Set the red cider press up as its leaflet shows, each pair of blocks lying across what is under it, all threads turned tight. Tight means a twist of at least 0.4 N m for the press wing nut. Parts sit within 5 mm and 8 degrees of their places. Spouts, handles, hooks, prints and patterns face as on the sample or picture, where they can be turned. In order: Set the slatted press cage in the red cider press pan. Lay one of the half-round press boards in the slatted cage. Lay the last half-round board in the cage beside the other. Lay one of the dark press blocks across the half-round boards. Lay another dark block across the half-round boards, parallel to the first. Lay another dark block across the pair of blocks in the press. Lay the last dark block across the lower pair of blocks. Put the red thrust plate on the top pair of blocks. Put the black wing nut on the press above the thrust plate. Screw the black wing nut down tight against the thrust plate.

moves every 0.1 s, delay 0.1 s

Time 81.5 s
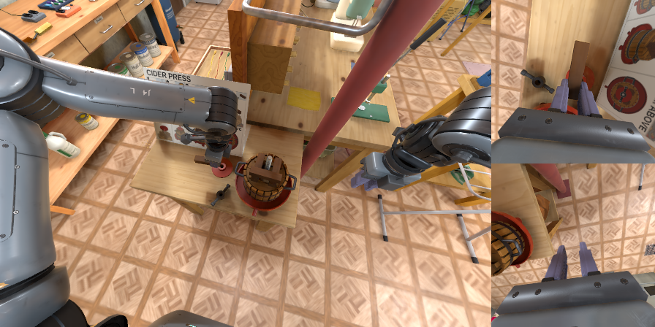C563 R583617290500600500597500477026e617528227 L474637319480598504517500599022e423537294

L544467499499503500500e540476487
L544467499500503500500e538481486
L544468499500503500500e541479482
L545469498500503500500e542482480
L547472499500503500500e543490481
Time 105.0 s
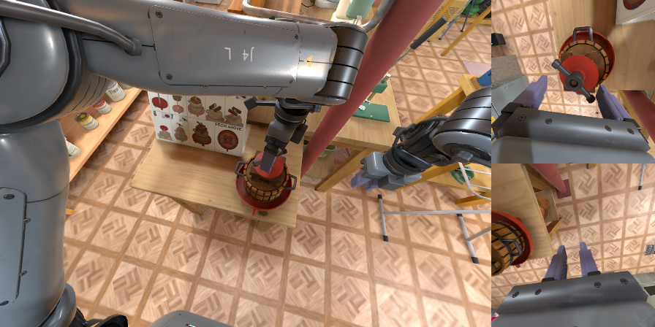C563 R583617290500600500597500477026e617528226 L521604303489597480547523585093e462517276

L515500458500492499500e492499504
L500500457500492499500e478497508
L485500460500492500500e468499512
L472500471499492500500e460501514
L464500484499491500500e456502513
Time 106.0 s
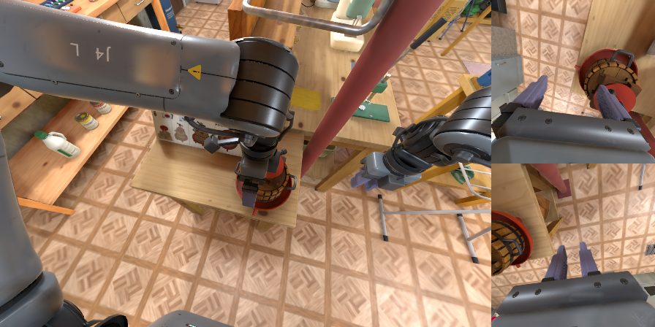C563 R583617290500600500597500477026e617528226 L503604285496597478518522596093e433519284

L500500542500491500500
L517500540500492500500e525502501
L531500533500492500500
L541500520501491500500
L543501508501492500500
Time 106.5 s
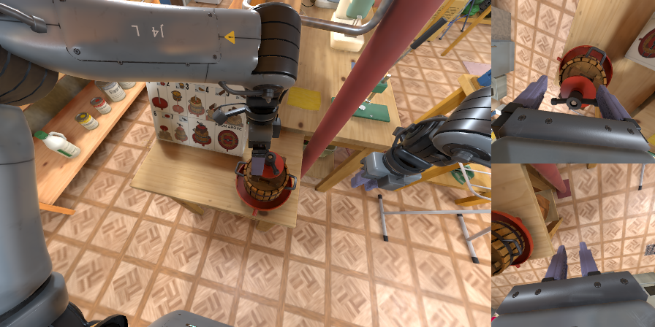C563 R583617290500600500597500477026e617528226 L510604305500597477502523597093e441521285

L537501499500493500500
L527500496500495500500
L514500497
L505500498
hold
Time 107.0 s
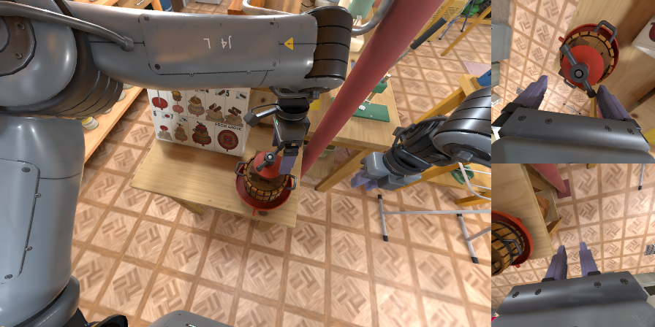C563 R583617290500600500597500477026e617528227 L524604305501597477493523597094e456525284

hold
L509500495500497500500
L519500489500495500500
L526500477500494500500
L524500466500493499500e505498497
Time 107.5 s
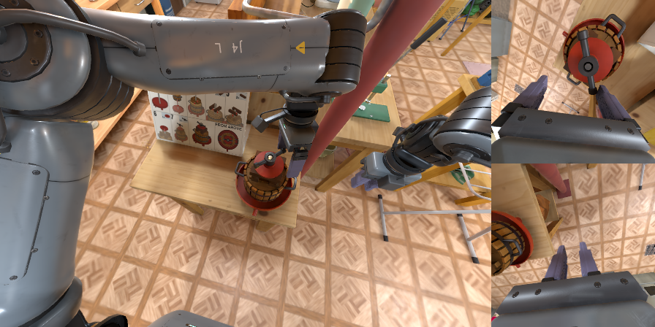C563 R583617290500600500597500477026e617528226 L530604301502597477488523597094e458526284

L511501460500492499500e490494500
L494500460500491500500e477498507
L479500467500491500500e467502512
L470500476500491500500e461503512
L465500487499492500500e458504510
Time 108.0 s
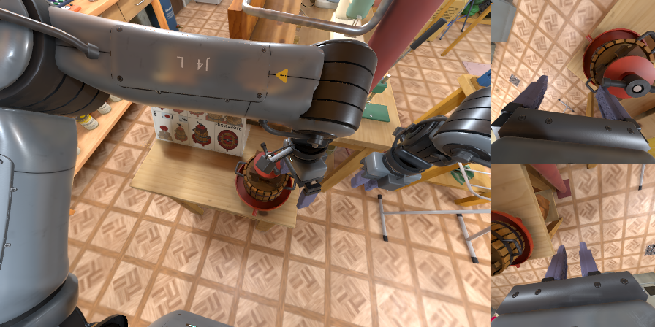C563 R583617290500600500597500477026e617528226 L529605282506598479473522594094e451525286

L463500497499492500500e458505508
L463501510500491500500e460504505
L466501522500491500500
L476500534499492500500
L489500542499492501500
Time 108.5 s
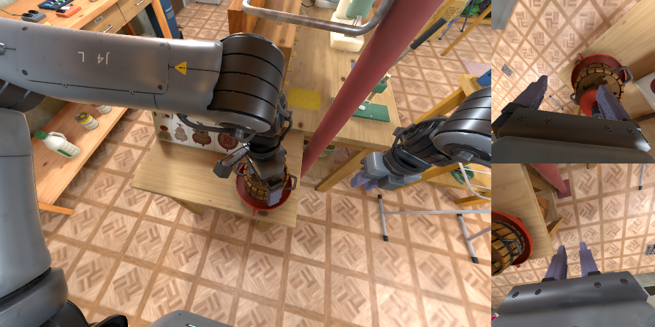C563 R583617290500600500597500477026e617528226 L510605286511597480458523588093e429528290

L507500544500491501500
L521501540501491500500e528500501
L532501532501492500500e537500499
L539500523500492500500e542503499
L544500513500491500500e543505497
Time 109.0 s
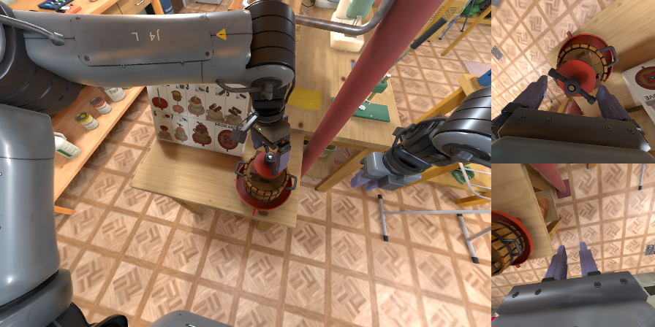C563 R583617290500600500597500477026e617528227 L519605307513597481444523580093e437529290

L544500504501492500500
L536501494501493500500
L525499489501495499500
L512494493
L503489497500499500500
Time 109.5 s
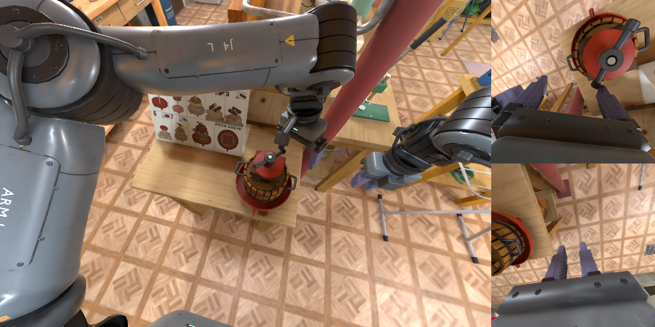C563 R583617290500600500597500477026e617528226 L537605306515597483435523572094e456531288

L490488500502500502500e495484492
L478490500505500504500e487478490
L467497500508500507500e481481493
L462504499509500508500e480485495
L467505499508500507500e484485493
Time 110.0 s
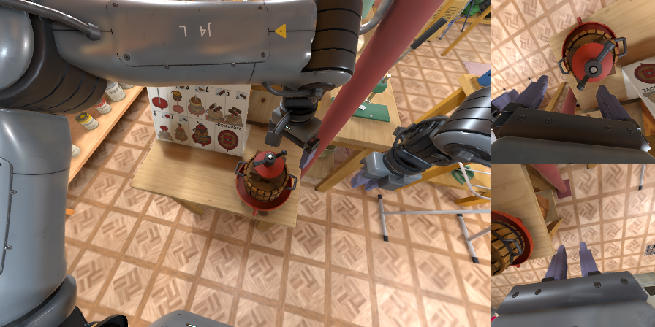C563 R583617290500600500597500477026e617528226 L527601306508599492433511574093e452524285

L476504500506500506500e490486491
L487502500e496491494
L493501500501500502500
L497500500501500501500
hold
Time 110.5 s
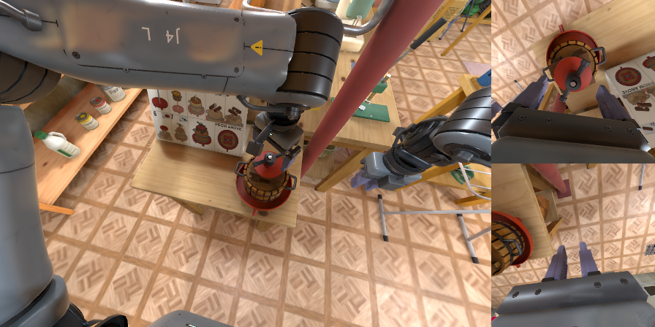C563 R583617290500600500597500477026e617528226 L517602305500600500433500574093e446518282

hold
hold
L500509500500496500460
L499517500500492500460
L499516499500494500460
L500511499
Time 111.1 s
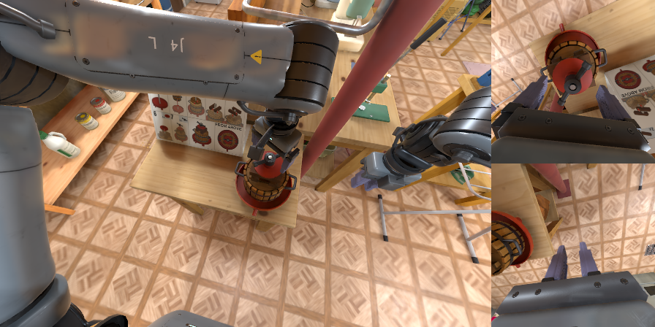C563 R583617290500600500597500477026e617528226 L517606305500600500428500570093e446520283

L501506500500500500460
L500502500499500500460
L500500500500500500460
L500500500500503500460
L500500500500521500460
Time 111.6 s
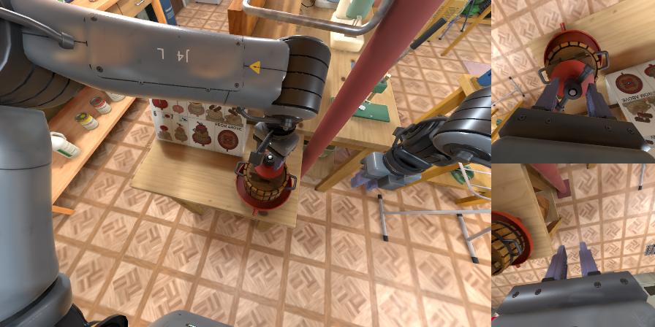C563 R583617290500600500597500477026e617528226 L517609305500600500427500568045e446522285

L500500501500540500469e503490492
L500500501500549500500
L500500500500550500500
L500500500500550500500e504488489
L500500500500550500500
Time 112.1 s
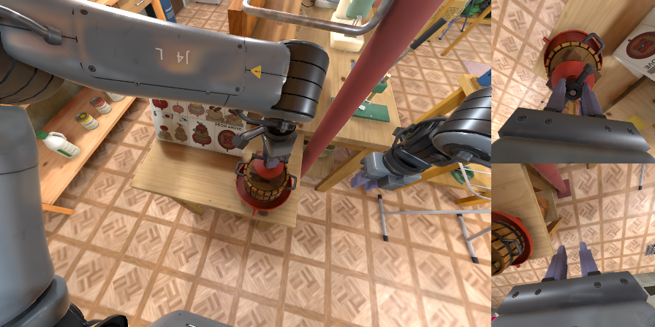C563 R583617290500600500597500477026e617528226 L517609305500600500488500599030e447518281

L500500500500550500500
L500500500500548500500e505489488
L500500500500542500500
L500500499500536500500
L500500499500532500500
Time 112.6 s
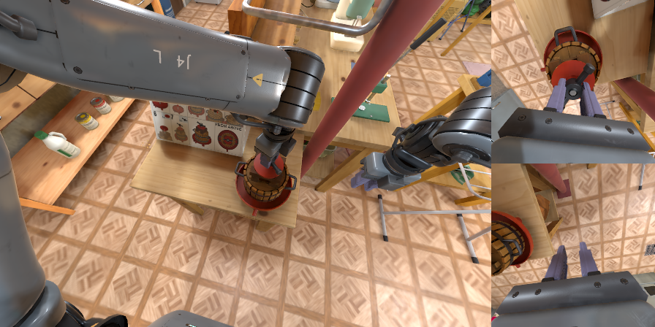C563 R583617290500600500597500477026e617528227 L517610305500600500570500571030e450512275

L500500499500529500500
L500500499500524500500
L500500499500519500500e503495493
L500500499500511500500
hold
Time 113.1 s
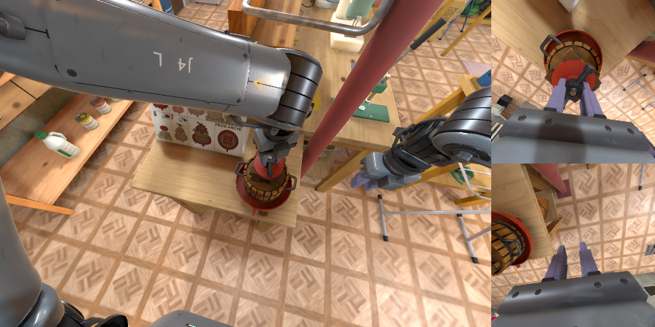C563 R583617290500600500597500477026e617528226 L517610305500600500596500529030e452509272

hold
L499500499500512500500
L499500499500523500500
L499500499500526500500e499500500
L499500499500524500500
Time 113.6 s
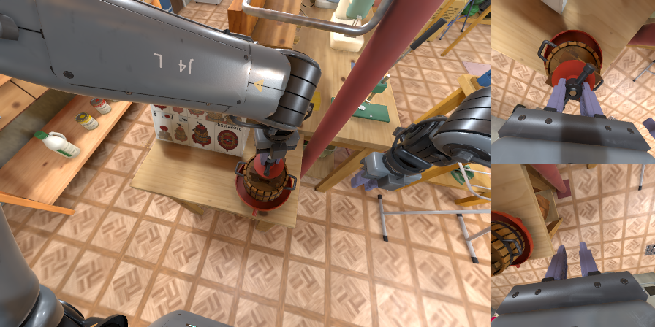C563 R583617290500600500597500477026e617528226 L517610305500600500600500508030e452508270

L499500499500521500500
L499500499500517500500e500499500
L499500499500510500500
hold
hold
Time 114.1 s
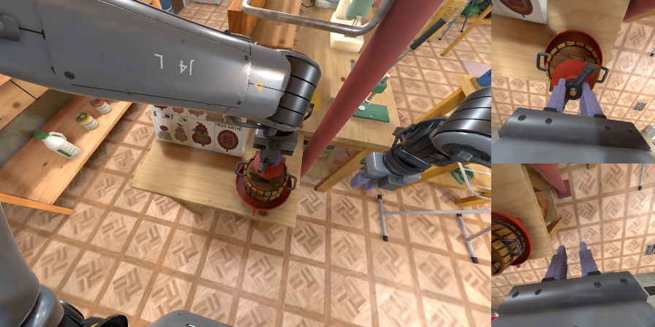C563 R583617290500600500597500477026e617528226 L517610305500600500597500475030e452509271

hold
L499500499500511500500
L499500499500520500500e498502503
L499500499500521500500
L499500499500518500500
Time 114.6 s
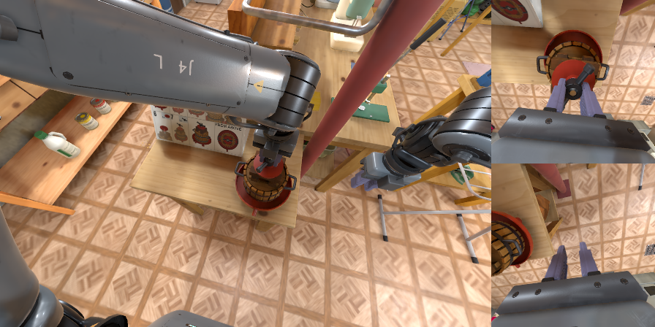C563 R583617290500600500597500477026e617528227 L517610305500600500593500462030e452509271

L499500500500512500500
hold
hold
L501500500500503500522
hold
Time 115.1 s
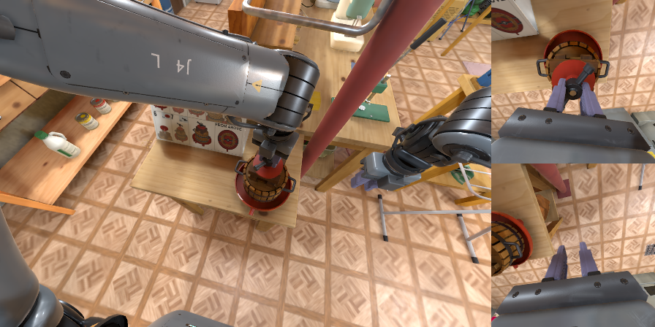C563 R583617290500600500597500477026e617528227 L517610305500600500586500449030e452508271

hold
hold
hold
hold
L500499500
